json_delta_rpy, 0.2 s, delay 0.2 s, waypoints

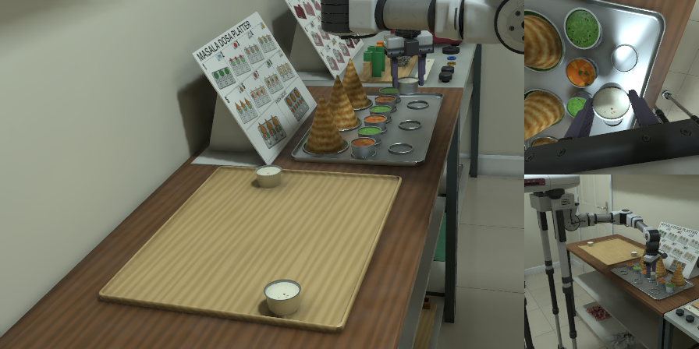R 514 -458 89, 1 0 -100, -92 -38 -1, 54. Base. Camera 267 1252 631, 33 -85 -41, -94 -32 -10

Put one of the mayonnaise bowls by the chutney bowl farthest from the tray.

{"arm": {"position": {"x": -15.4, "y": -54.6, "z": -35.2}, "rotation": {"roll": 0.0, "pitch": 0.3, "yaw": -0.1}, "grip": 0.47}, "base": {"forward": -0.1, "left": 0.1, "turn_left": 0.0}}
